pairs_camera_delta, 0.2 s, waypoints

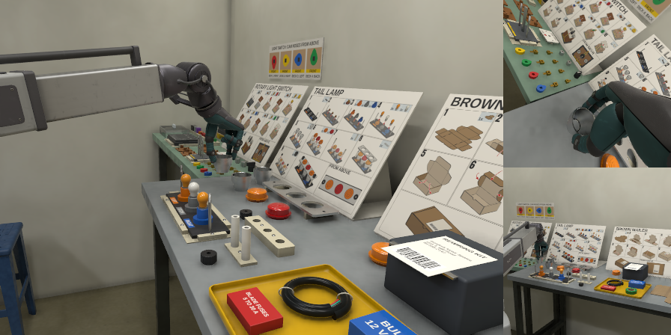R -75 -31 992, -2 97 24, 68 -16 72, 46, tips 15 15 122, 24 76 123, 6 76 123, -8 28 68, -17 30 59. Base. Camera 282, 3 -97 -23

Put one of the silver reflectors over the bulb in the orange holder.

position x=-19 y=-9 z=-53 rotation rx=-0.2 ry=+0.5 rz=+0.2 grip=-14 thumb thumb_x=+0 thumb_y=+13 thumb_z=-2 index index_x=-1 index_y=-7 index_z=-1 middle middle_x=+0 middle_y=-7 middle_z=-2 ring ring_x=+0 ring_y=-1 ring_z=-3 little little_x=+0 little_y=+0 little_z=-1 | base forward=-1 left=+0 turn_left=+0.0
